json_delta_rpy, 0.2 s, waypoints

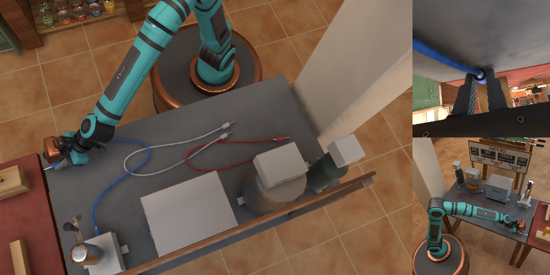R 205 -818 17, -15 -76 -63, 98 -19 -1, 15. Camera 723 -667 1161, -25 26 -93, 59 80 7

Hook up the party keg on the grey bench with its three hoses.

{"arm": {"position": {"x": 11.7, "y": 11.0, "z": 28.1}, "rotation": {"roll": 0.1, "pitch": 0.1, "yaw": 4.0}, "grip": 0.00}}
